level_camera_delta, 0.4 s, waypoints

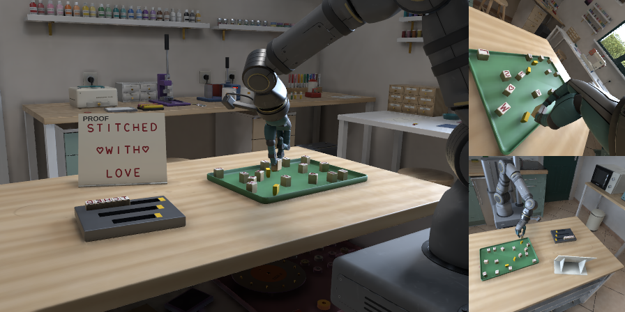R 94 223 951, -1 100 0, 53 1 85, 7, tips 13 25 104, 13 52 106, 5 37 56. Base. Camera 307, 0 22 97, 100 -1 0

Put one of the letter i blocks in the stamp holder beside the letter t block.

R395506458500456500493t501513496i502487496m500500498 B500500500
